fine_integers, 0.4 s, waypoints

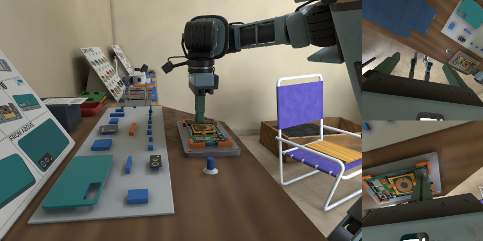R 394 -336 31, 0 0 -100, -26 -97 0, 3. L 499 73 284, 0 0 -100, 0 -100 0, 110. Base. Camera 669 261 226, -33 -90 -30, -94 35 -1
39431,-33622,3135,31125,-4047,-4,328,49946,7286,28432,31412,5,16,11000,0,0,0

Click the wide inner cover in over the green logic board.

39529,-33670,3631,31110,-4045,-38,665,49993,7263,28414,31414,6,9,11000,-29,-38,-1
